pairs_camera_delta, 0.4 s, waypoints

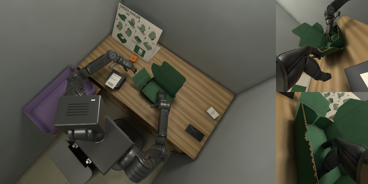R 163 50 1239, 1 28 96, 0 -96 28, 81, tips 12 -10 102, 20 88 104, 5 89 106, -8 34 56, -18 33 50. L -57 -162 1213, 23 37 90, -93 -20 32, 55, tips 13 -6 104, 20 -74 105, 5 -75 105, -8 -34 55, -18 -33 50. Base. Camera 1223, 1 -32 -95

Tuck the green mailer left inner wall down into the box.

R: position x=+0 y=+6 z=+14 rotation rx=-2.3 ry=-0.6 rz=+0.0 grip=-10 thumb thumb_x=-1 thumb_y=+5 thumb_z=+1 index index_x=+0 index_y=+0 index_z=+0 middle middle_x=+1 middle_y=+0 middle_z=+1 ring ring_x=+0 ring_y=+0 ring_z=+0 little little_x=+0 little_y=+0 little_z=+0 | L: position x=+36 y=+29 z=-20 rotation rx=-0.1 ry=+0.8 rz=+4.5 grip=+10 thumb thumb_x=+0 thumb_y=+6 thumb_z=+0 index index_x=+0 index_y=-4 index_z=+0 middle middle_x=+0 middle_y=-4 middle_z=+0 ring ring_x=+0 ring_y=+0 ring_z=+1 little little_x=+0 little_y=+0 little_z=+0 | base forward=+0 left=+0 turn_left=+0.0
